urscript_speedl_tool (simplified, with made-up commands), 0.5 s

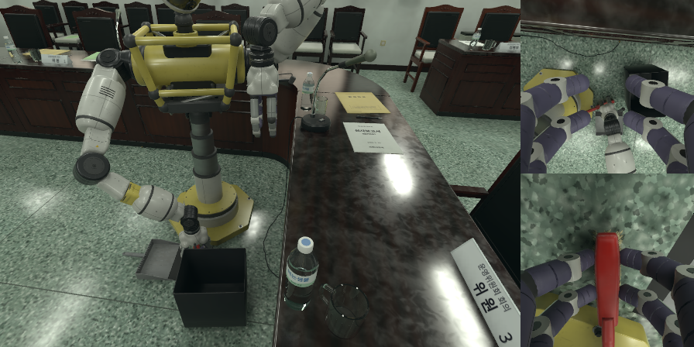R -355 1297 982, -2 100 9, -95 0 -31, 30, tips 29 -27 234, 29 28 233, -29 28 234, -29 -27 234. L 24 476 959, 7 100 0, -7 0 -100, 50, tips 30 38 235, 29 -38 234, -29 -38 235, -29 38 235. Camera 1359, 0 59 81, 100 -1 0

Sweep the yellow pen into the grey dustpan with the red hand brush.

right: speedl(in_tool([-0.005, 0.080, 0.003, 0.06, 0.05, 0.50]), a=5)
right: rq_move(236)
right: set_thumb([0.000, 0.000, 0.000])
right: set_index([0.000, 0.000, 0.000])
right: set_middle([0.000, 0.000, 0.000])
right: set_ring([0.000, 0.000, 0.000])
left: speedl(in_tool([0.000, 0.000, 0.000, 0.00, 0.00, 0.00]), a=5)
left: rq_move(192)
left: set_thumb([0.000, 0.000, 0.000])
left: set_index([0.000, 0.000, 0.000])
left: set_middle([0.000, 0.000, 0.000])
left: set_ring([0.000, 0.000, 0.000])
